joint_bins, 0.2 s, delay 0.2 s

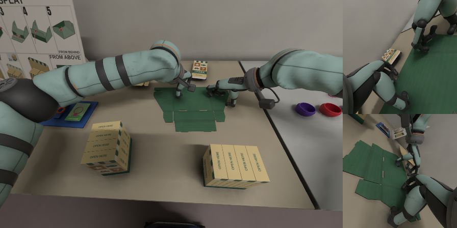R joints 109 78 -83 108 115 -43 3, 604 -141 3, 7 11 -99, 53 84 13, 33, tips 12 7 92, 13 68 91, 6 37 63. L joints 106 42 -68 92 81 -78 75, 652 -25 2, 4 -5 -100, -90 43 -6, 30, tips 11 -11 91, 13 -69 91, 5 -37 62. Torso joints 60. Base. Head 3 29. Camera 292 2 328, 61 4 -79, 4 -100 -2

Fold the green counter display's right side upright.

132 128 129 128 131 123 131 54 128 128 128 128 128 128 128 128 128 128 128 128 128 128 128 128 106 129 128 127 128 128 128 128 128 128 128 128 128 128 128 128
